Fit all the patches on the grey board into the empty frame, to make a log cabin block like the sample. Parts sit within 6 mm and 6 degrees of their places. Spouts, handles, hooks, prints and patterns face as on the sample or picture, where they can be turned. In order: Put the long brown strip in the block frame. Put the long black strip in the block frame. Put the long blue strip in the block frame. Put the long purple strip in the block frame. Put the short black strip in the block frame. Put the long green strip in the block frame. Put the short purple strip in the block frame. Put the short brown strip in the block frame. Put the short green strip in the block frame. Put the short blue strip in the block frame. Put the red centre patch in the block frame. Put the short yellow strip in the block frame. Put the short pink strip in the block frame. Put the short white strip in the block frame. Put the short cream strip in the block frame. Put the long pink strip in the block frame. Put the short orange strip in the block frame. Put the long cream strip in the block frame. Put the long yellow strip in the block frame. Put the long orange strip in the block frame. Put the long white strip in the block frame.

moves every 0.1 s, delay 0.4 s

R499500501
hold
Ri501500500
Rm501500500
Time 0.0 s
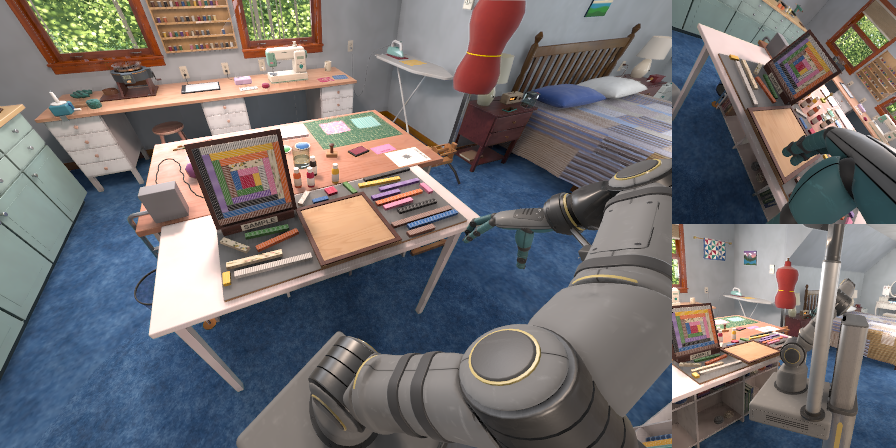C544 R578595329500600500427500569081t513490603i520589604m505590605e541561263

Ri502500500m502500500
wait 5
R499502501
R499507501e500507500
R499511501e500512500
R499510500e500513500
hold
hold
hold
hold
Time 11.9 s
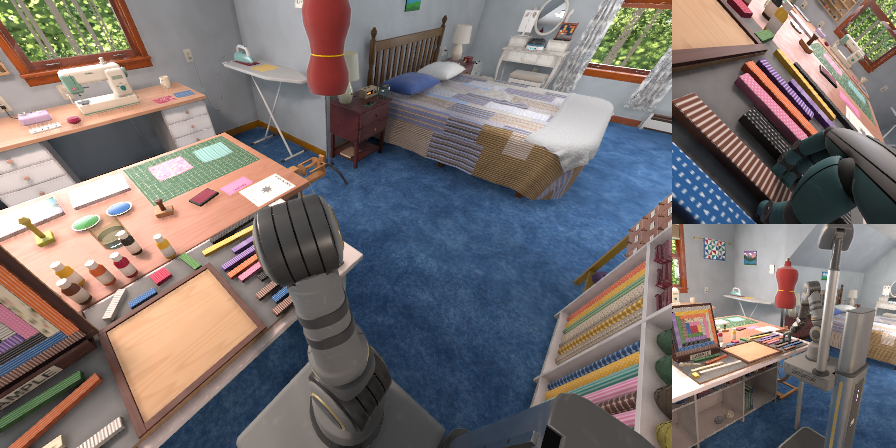C544 R465662363500600500427500569021t513523604i520556605m505557605e491554299

R499478499t501512497i500498499m500497499
R494472496t501510498i500496499m500496499
R487473491499500499500i499495499m500494498
R476481482i499494499
R466489473499500499500
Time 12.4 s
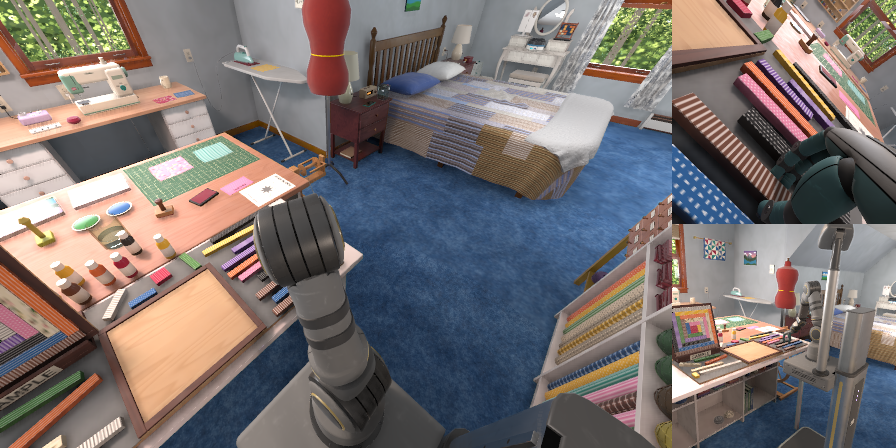C544 R465660363500600500427500569019t513524604i520556605m505556605e494553296

R460494465498500499500t500510497
R458495461498500498500
R462497461
R466497464499500499500
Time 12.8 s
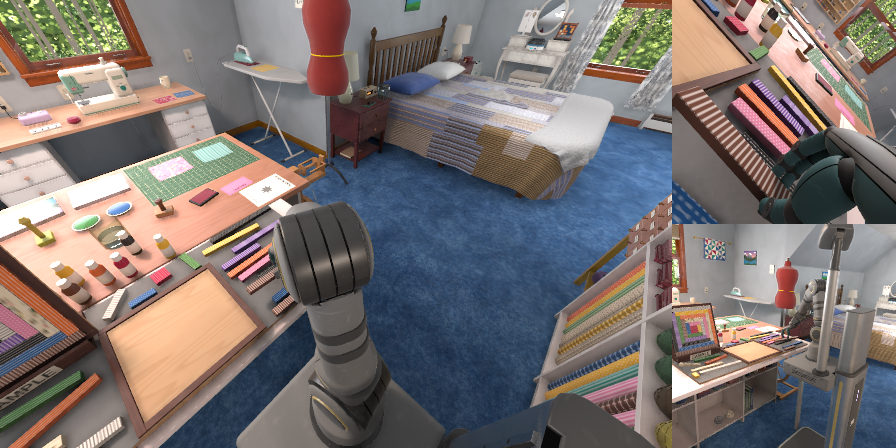C544 R460651359501600499427501568018t513525604i520555605m506555605e500550289

R470498465
R471498462498500499500
R471499458
R471500454498501499500
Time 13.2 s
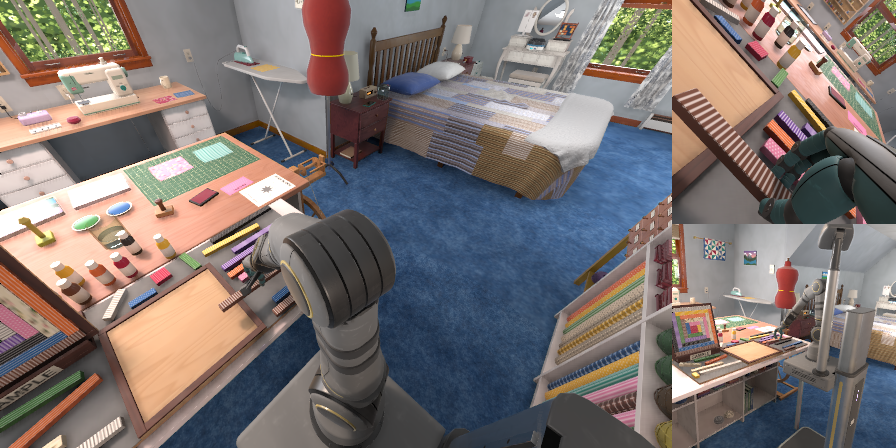C544 R445650345503600498427504568018t513525604i520555605m506555605e502550285

R471502450498501499500
R473503447
R475504445499500499500
R479504447498500499500
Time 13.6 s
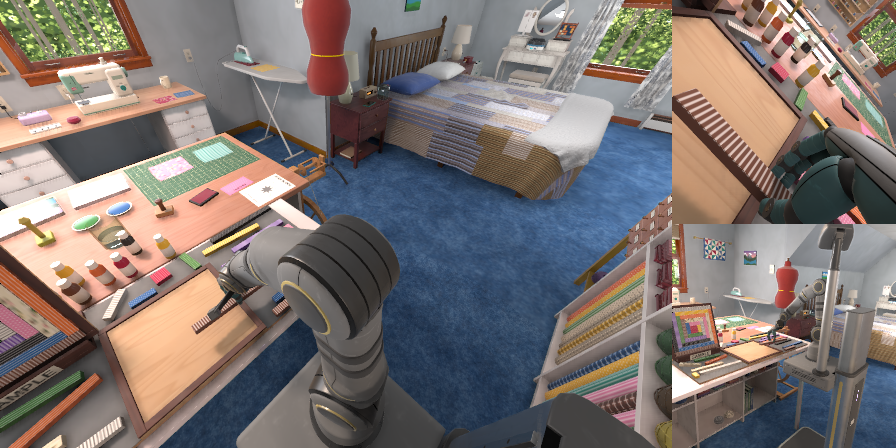C544 R435649330504600496427506568018t513525604i520555605m506555605e502549283

R483505451498500499500
R488506462498500499500
R492508473
R496506486499500499500
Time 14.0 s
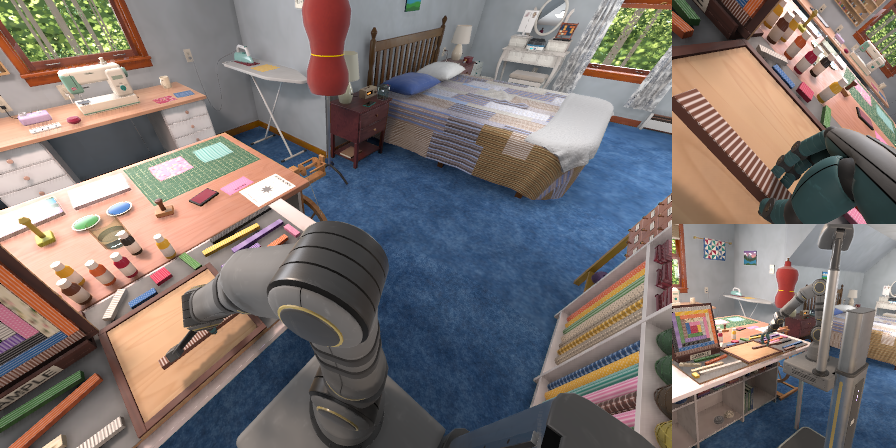C544 R425650311506600495427508568018t513525604i520555605m506555605e499550281

R498503494
hold
hold
hold
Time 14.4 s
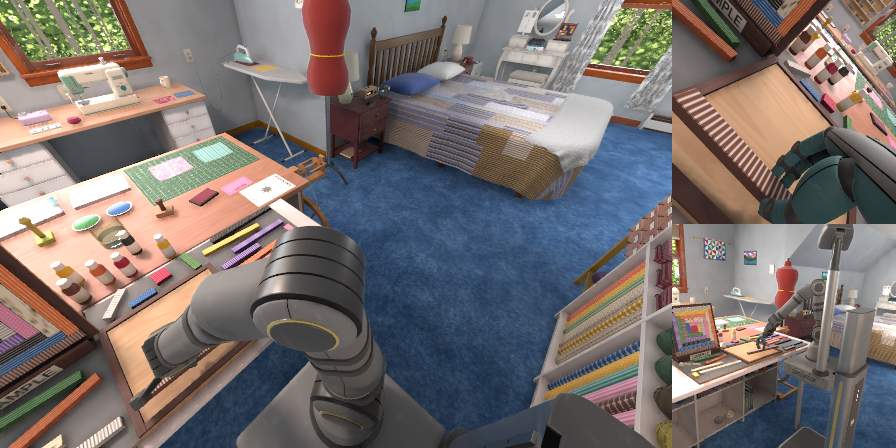C544 R421653297507600493427510568018t513525604i520555605m506555605e496550281

R503506500503501496500
R505513498507501493500t502510498
R504514498507501494500
R502510499
R501505498
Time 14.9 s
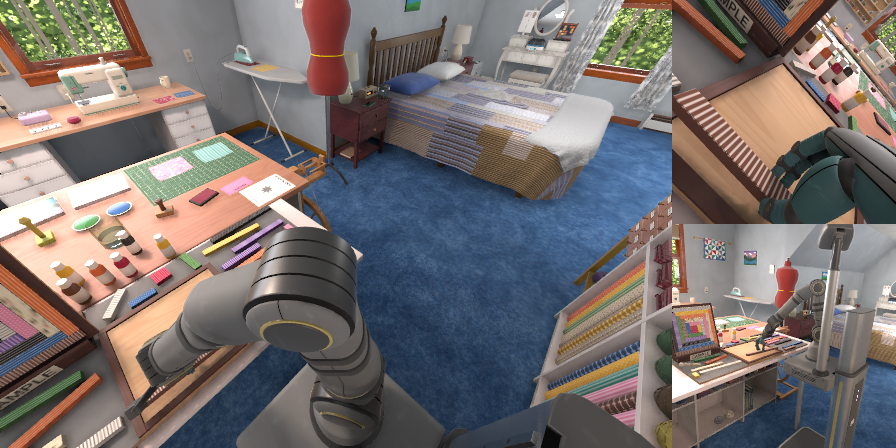C544 R421653296508599493427510568018t513525604i520555605m506555605e495550281

R500502497
R499500497
R499500499499500500500
R500501500498500502500
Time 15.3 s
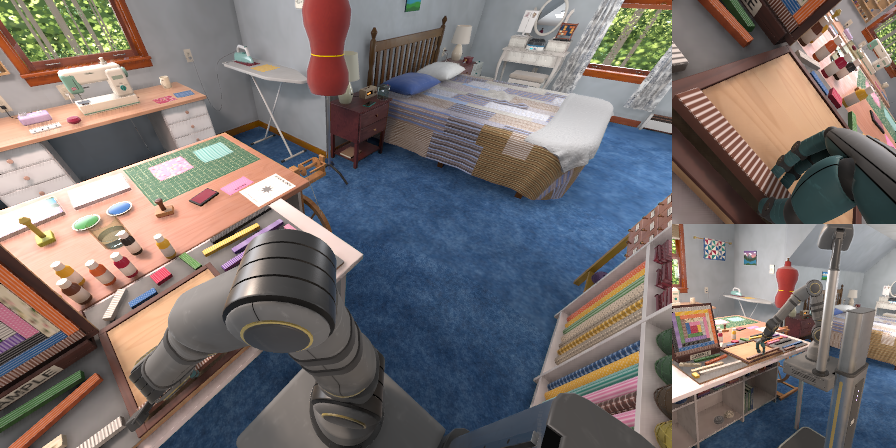C544 R422658295514599500429510569018t513525605i520555605m506555605e490551281

R501502501497500502500
R502502500
R501502500499500501500
R501501500
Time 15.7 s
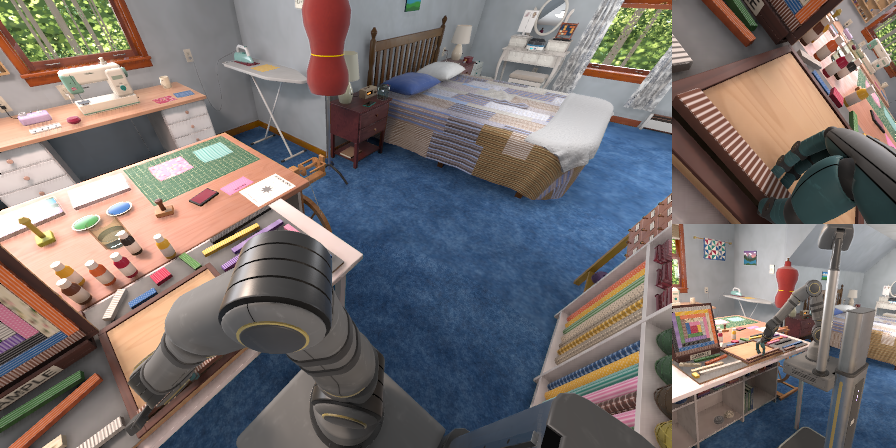C544 R422658294514599499429510569018t513525605i520555605m506555605e490551281

hold
hold
Rt500507498i500496499m499496499
Rt500502500i500499500m500499500
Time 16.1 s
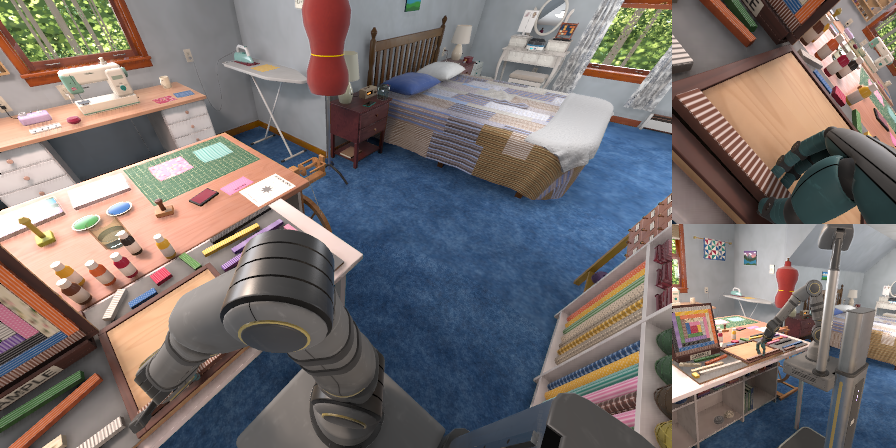C544 R422659294512599497429510569018t513525605i520555605m506555605e490551281

Rt500499500i500501500m500501500
Rt500499500i500502500
R500500501t500499500i500502500m500502500
Rt500498500i500503500m500503500
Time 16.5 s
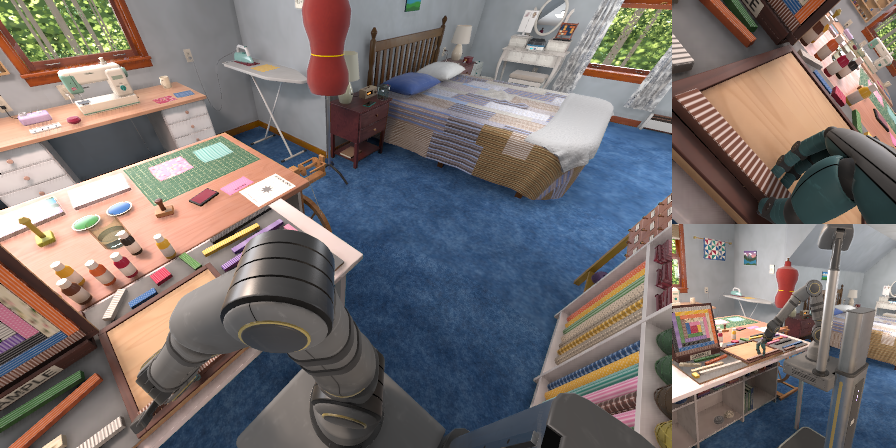C544 R422659294511599497428510569018t513524605i520555605m505555605e490551281

Rt501497500i500503500m500504500
Rt500496500m500502500
hold
Rt500499500
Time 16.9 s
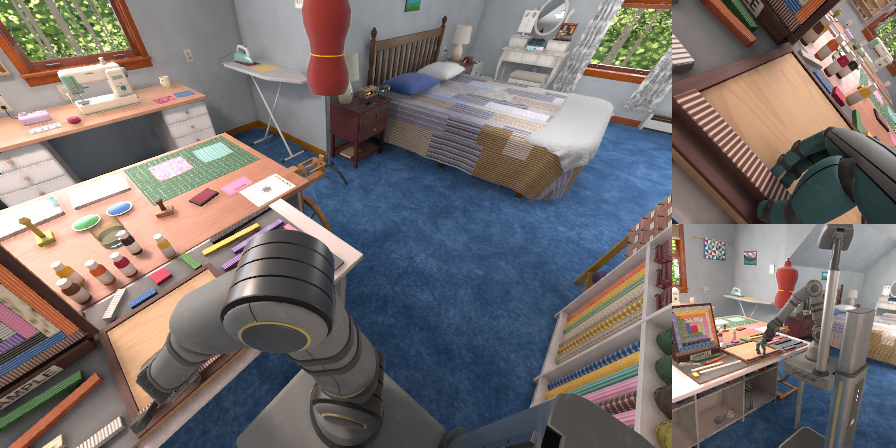C544 R422659294511599497428510569022t513522605i520557605m505557606e490551281

R500499501
R500492501
R500485501
R501480500
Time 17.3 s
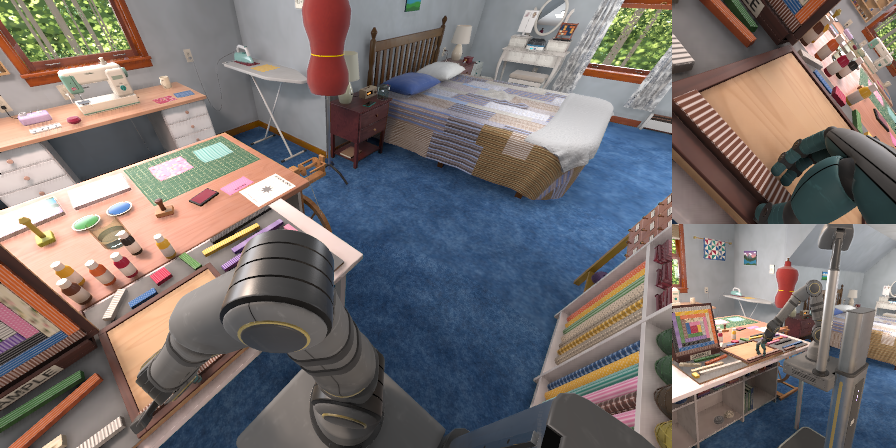C544 R422659294511599497428510569028t513519605i520560605m505560606e490551281

R501481500
R500486501
hold
hold
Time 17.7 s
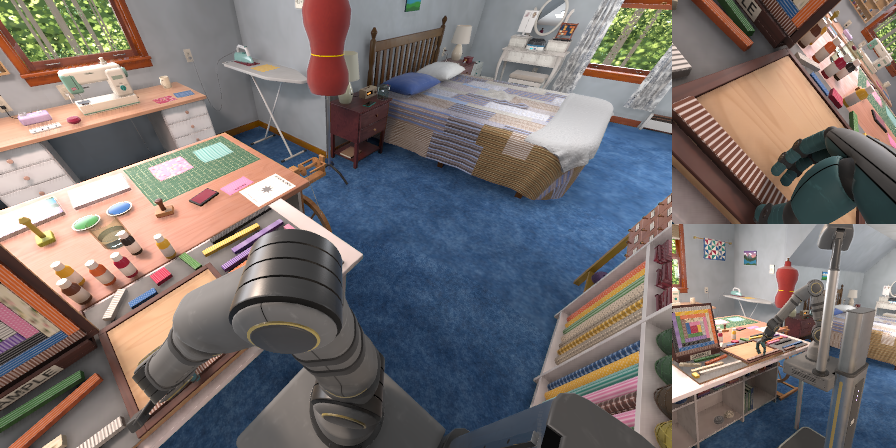C544 R422655294511599497428510569028t513519605i520560605m505560606e494550280

R500500501
hold
R501500501
R503500501 B501501500
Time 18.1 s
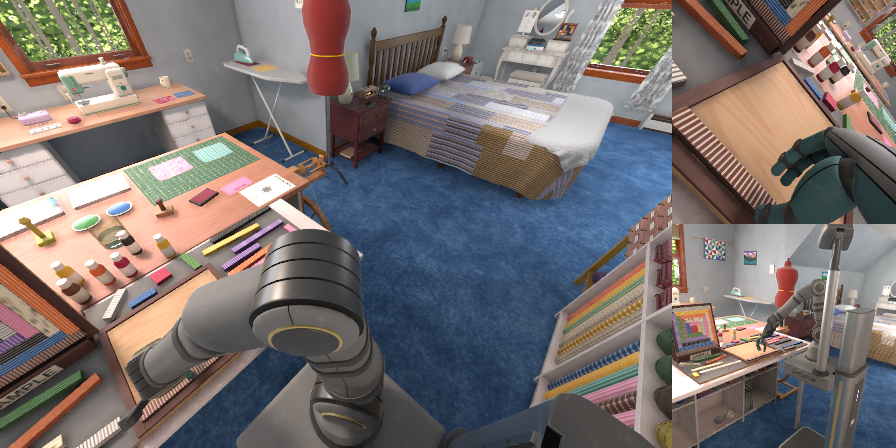C544 R422652294511599497428510569028t513519605i520560605m505560606e496550280

R506500501 B504503500
R509500500 B507506500
R511500500 B509508500
R513500500 B510508500
R515499500 B510508500
R515500501 B510508500
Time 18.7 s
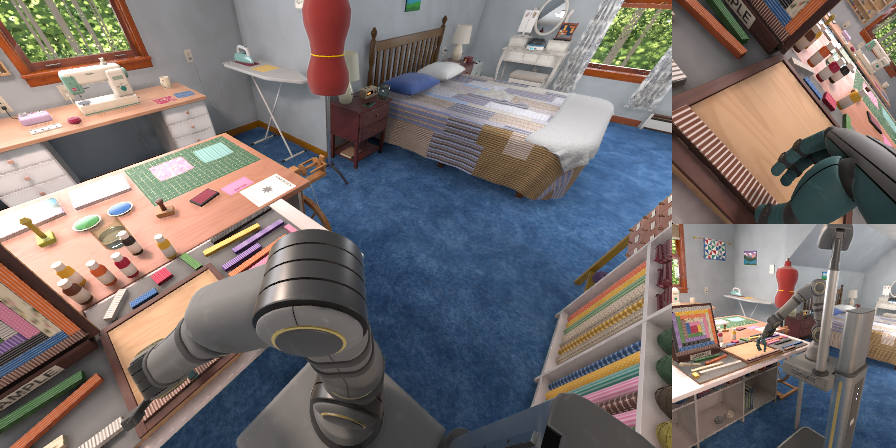C544 R424652294511599497428510569028t513519605i520560605m505560606e498550279

R513500500 B509508500
R510500500 B507506500
R507499501 B505504500
R505499501
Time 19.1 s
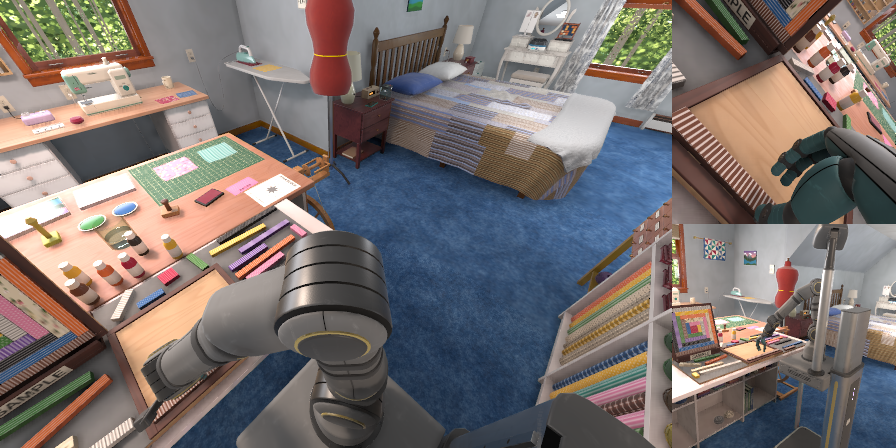C544 R429652294511599497428510569028t513519605i520560605m505560606e503549278

hold
hold
hold
hold
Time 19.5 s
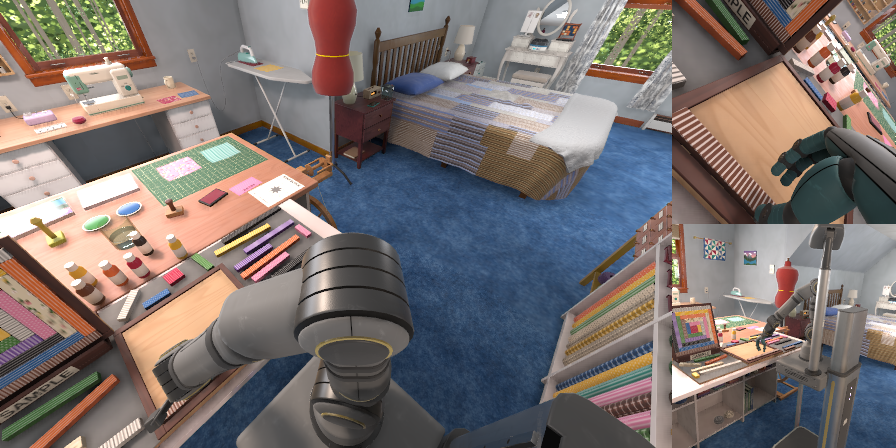C544 R432652294511599497428510569028t513519605i520560605m505560606e506549278

R500500509
R499499519500500501500
R498498534
R497497546500500502500
R497496556
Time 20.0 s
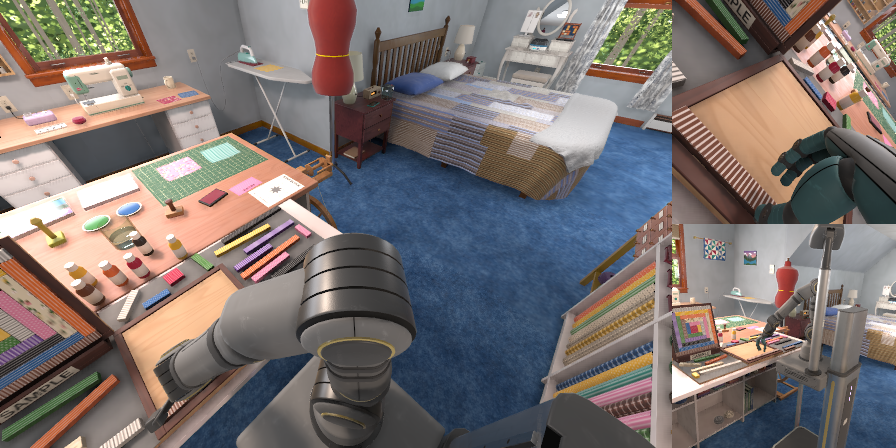C544 R432652294511599497428510569028t513519605i520560605m505560606e506549278

R497496563501499502500
R496496566
R496496567501499502500
R496497567501500502500
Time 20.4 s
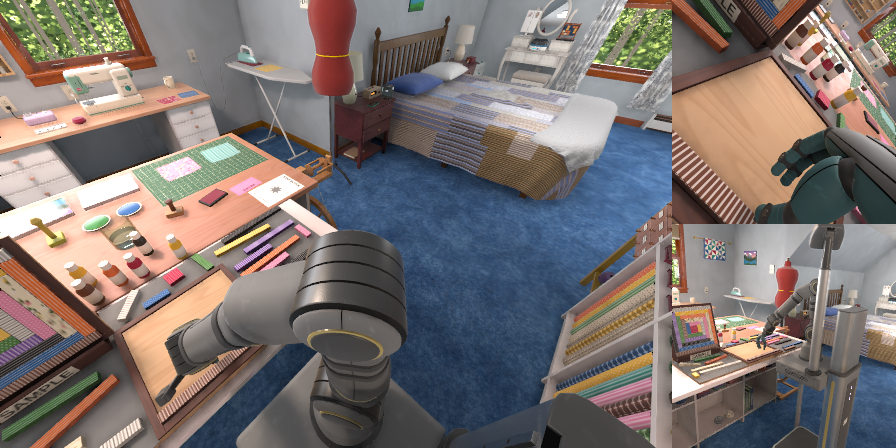C544 R431651306510599497428509569028t513519605i520560605m505560606e504549280

R497497568501500502500
R497498568
R497498567501499502500
R496499566
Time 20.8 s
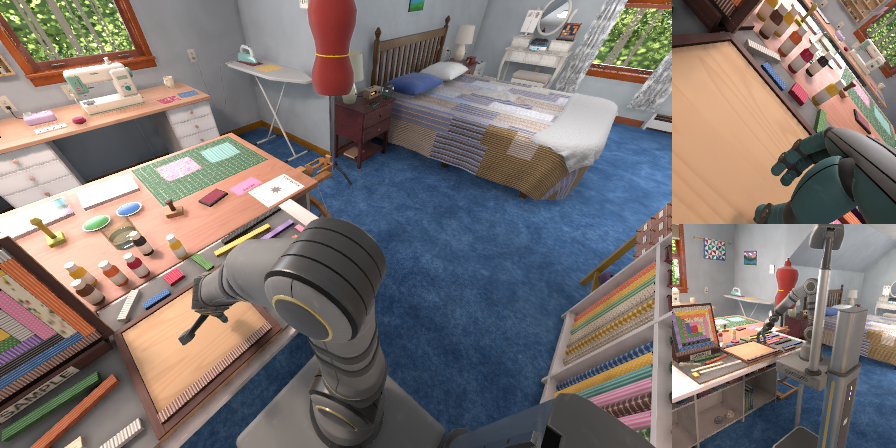C544 R430650330508600497428508569028t513519605i520560605m505560606e497550285

R496500566501499502500
R496501566501499502500
R497502566501499502500
R497502566501499502500
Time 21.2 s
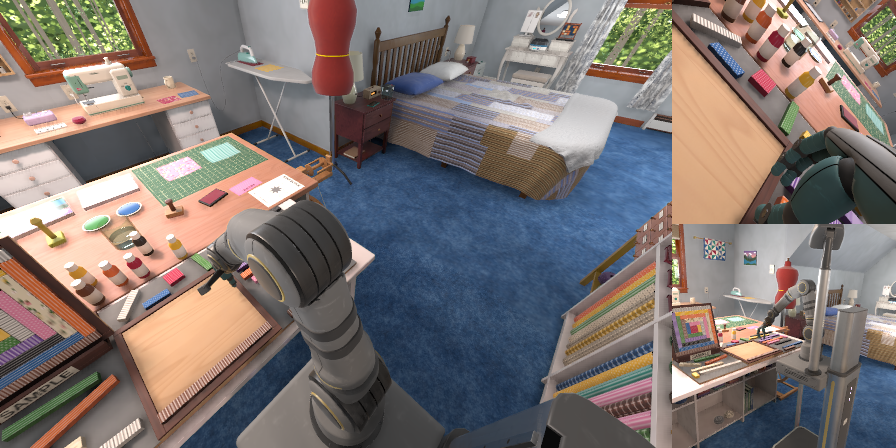C544 R428649354506600498427506569028t513519605i520560605m505560606e491554298

R496502566501500502500
R496503566501500502500
R496503565501500502500
R496504561501499502500
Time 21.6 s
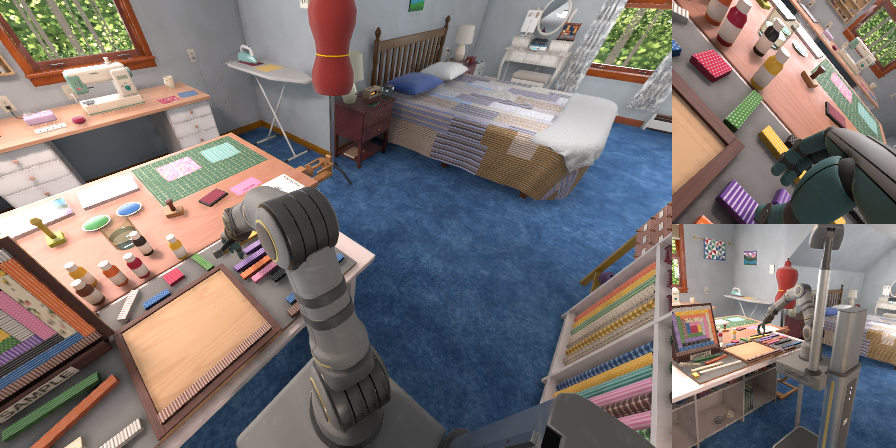C544 R427650378504600498427504568028t513519605i520560605m505560606e489562314

R496504555501499502500
R497509543
R498514530501500501500
R498512516
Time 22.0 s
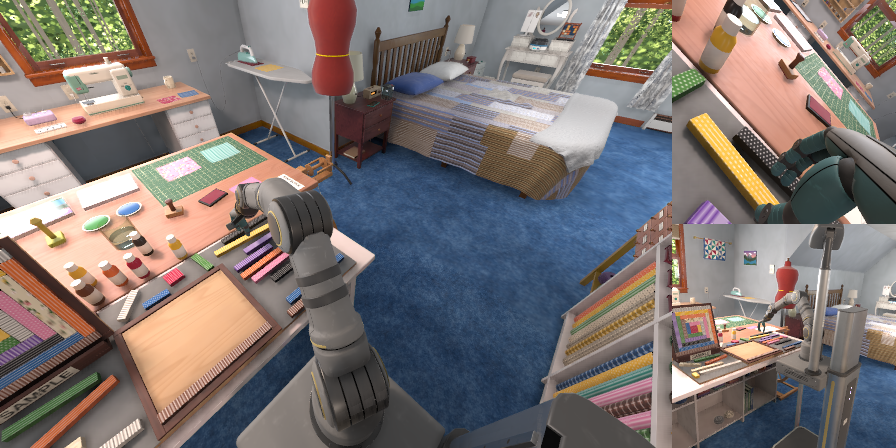C544 R425651402502600499426502568028t513519605i520560605m505560606e487577328

hold
hold
R500499500
hold
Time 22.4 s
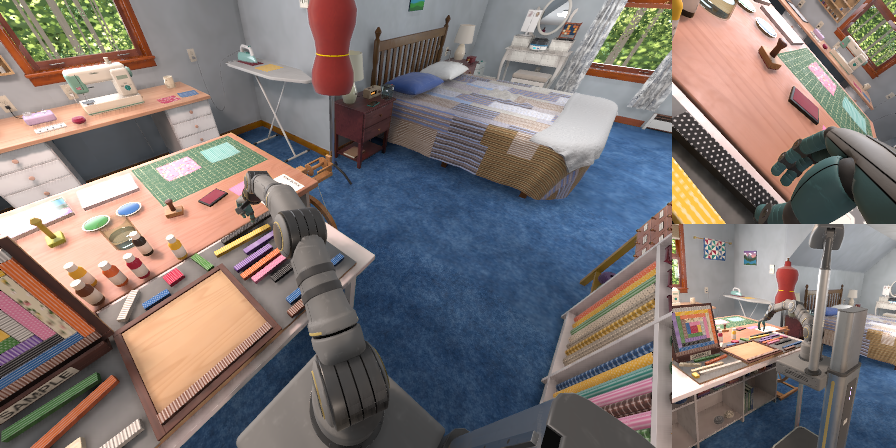C544 R425654417501600499426501567028t513519605i520560605m505560606e484592336

R500500501
R499505503501499500500
R499511504
R499515504
R500514502500499501500
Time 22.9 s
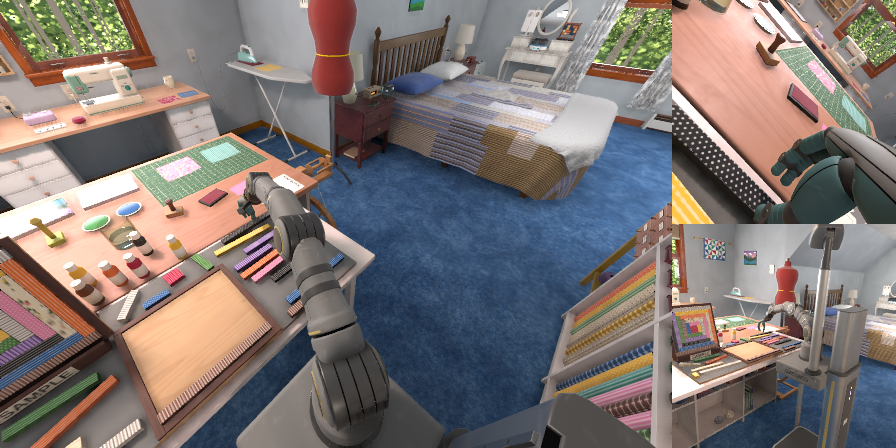C544 R424655418500600500426501567028t513519605i520560605m505560606e484593336

R500511501
R500507500
hold
hold
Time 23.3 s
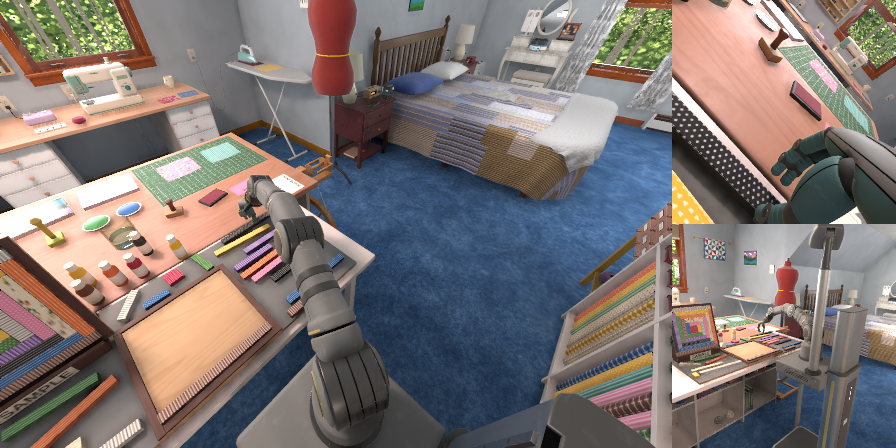C544 R424660419500600500425500566028t513519605i520560605m505560606e483597337

R500500500
hold
hold
Rt499504500i500497500m500497500
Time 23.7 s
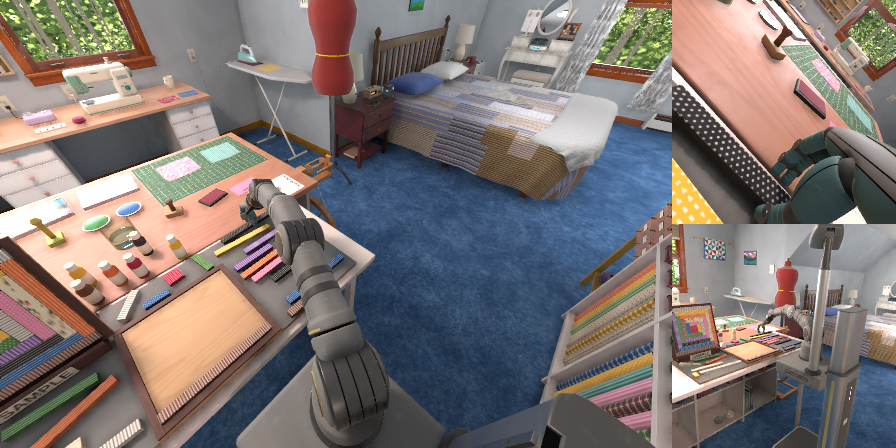C544 R424662419500600500425500566029t513519605i520560605m505560606e483598337

R500500500t499507500i500494500m500494500
hold
Rt500502499i500499499m500499499
Rt501506498i499498499m500498499
R501498500t501510497i499496499m500496498
R501489500t501511497i499494499m500494498
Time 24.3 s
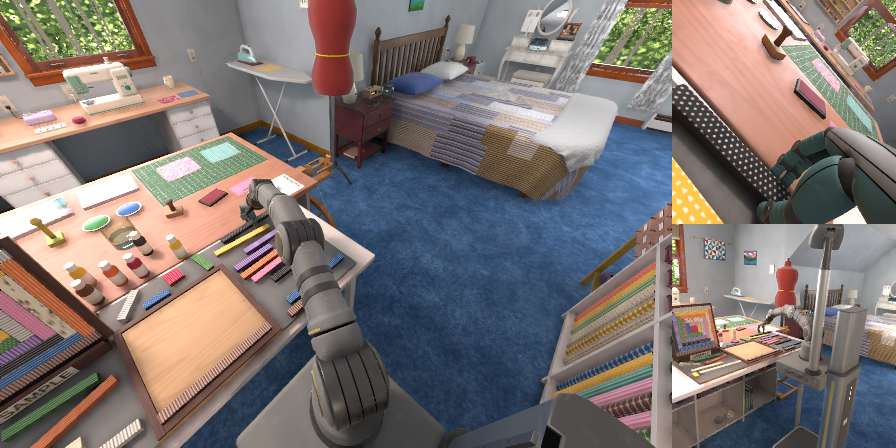C544 R424662419500600500425500566020t512523605i520556606m506556606e483598337

R500478498500501500500
R497472492500505499500
R495473483500509499500
R491480469499515499500
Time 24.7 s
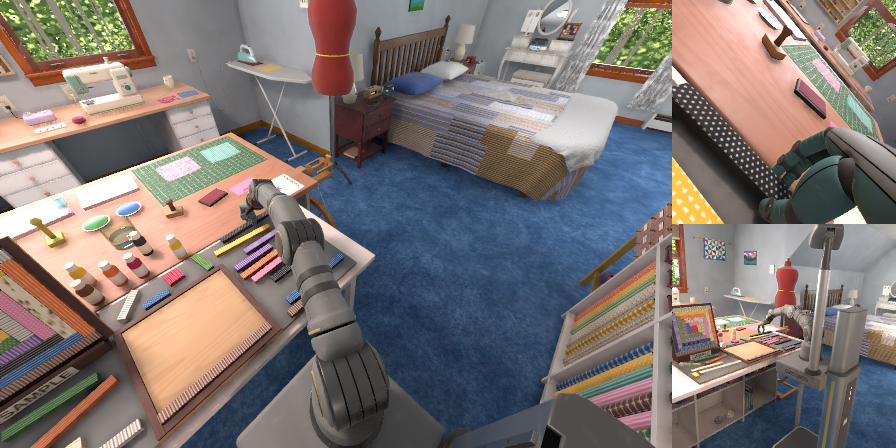C544 R424661419500600500425500566018t513525604i520555605m506555605e483598337

R488489457499519499500
R485494446499522499500
R484496441499523499500
R484496437498523499500
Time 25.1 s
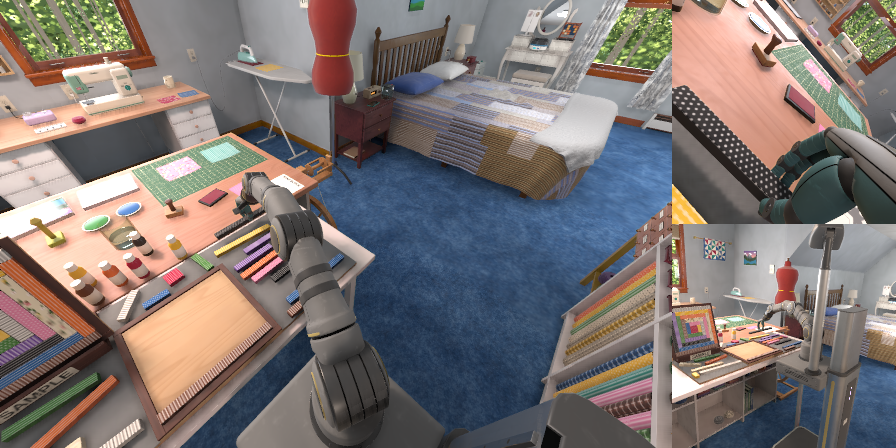C544 R422652414500600500432500573018t513525604i520555605m506555605e482586332

R484496437498523499500
R483497437498523499500
R483497437499523499500
R482498437499523499500
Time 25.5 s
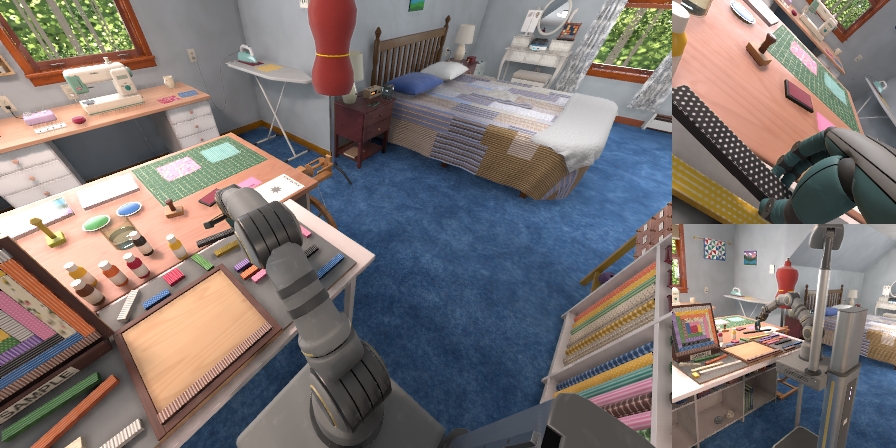C544 R417650393501600498455502589018t513525604i520555605m506555605e473571314

R483499436498523499500
R483500437498523499500
R483501437498523499500
R482501437498523499500
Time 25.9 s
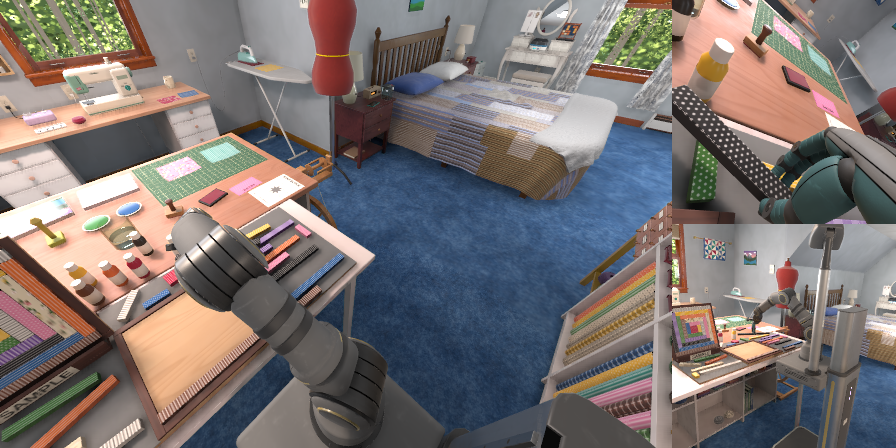C544 R411649370500600496482504598018t513525604i520555605m506555605e465567294

R482501436498523499500
R483502436498523500500
R483503437499522500500
R483503438498522500500
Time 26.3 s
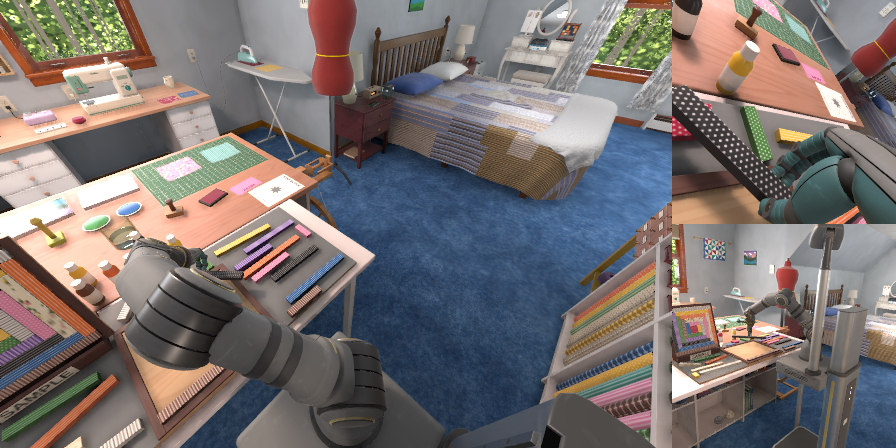C544 R404649347499600494511506599018t513525604i520555605m506555605e461568279

R483504438498523500500
R485503442498523501500
R487504448499522501500
R490506460499519501500
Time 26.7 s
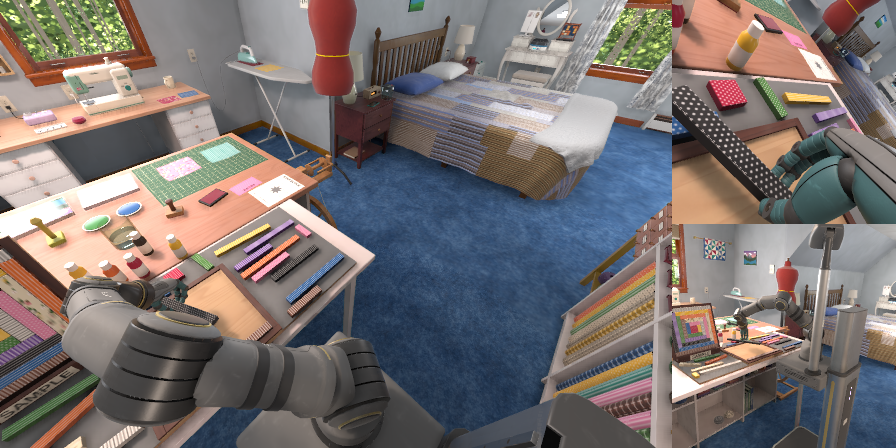C544 R398650324497600493538507592018t513525604i520555605m506555605e458573270

R493508471498515500500
R496506485
R499503495499504500500
hold
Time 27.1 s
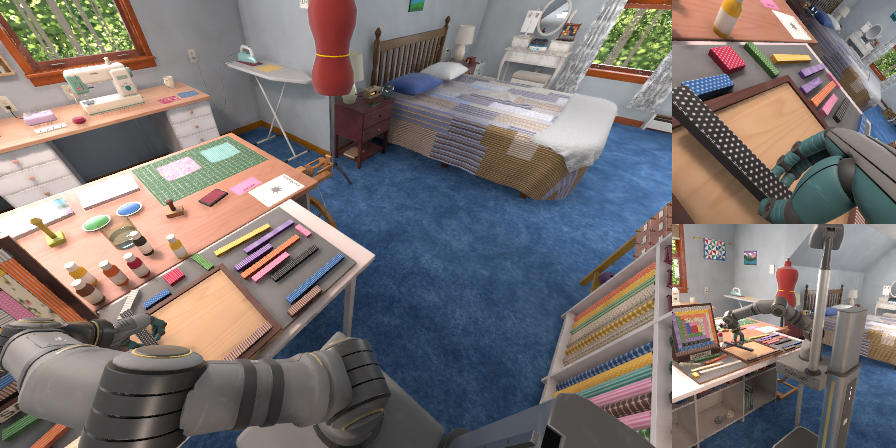C544 R393652304494600493562509578018t513525604i520555605m506555605e454580265

hold
hold
R500506499502499503500
R500511498503499506500
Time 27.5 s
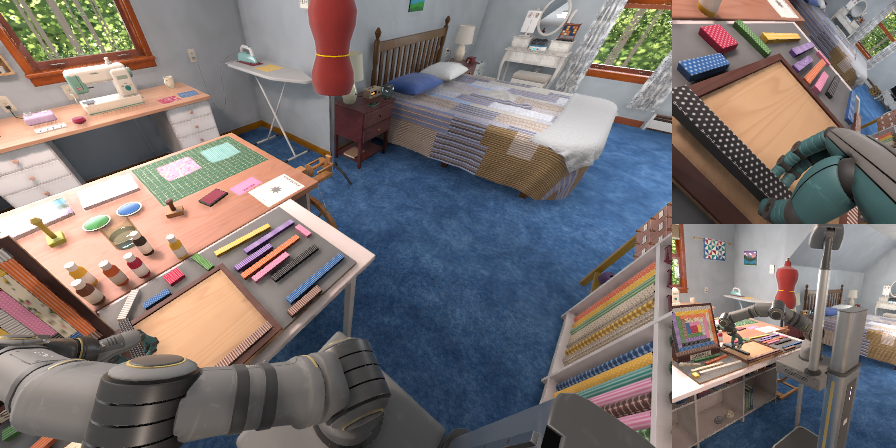C544 R392653300493600493568510572018t513525604i520555605m506555605e452582265

R500512497503500505500
R500509498502500503500
R500505498
R501502497
hold
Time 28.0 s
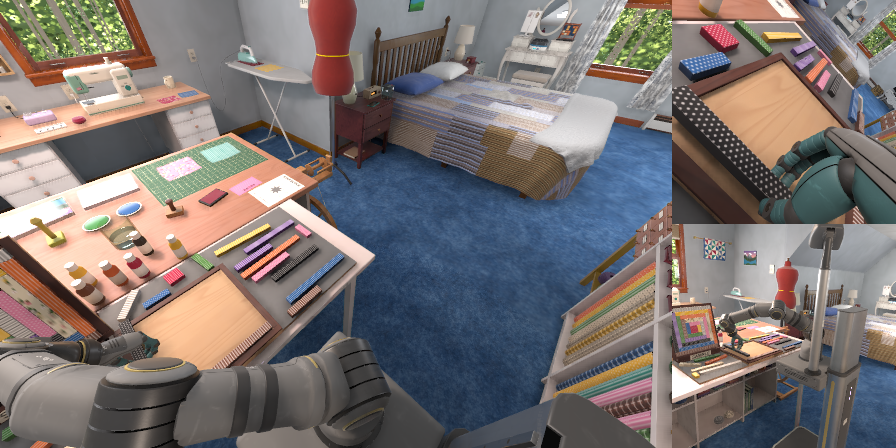C544 R391656299489599495567511573018t513525604i520555605m506555605e453582263

R501500499499500499500
R500501501498500498500
R500503502497500497500
R499503501
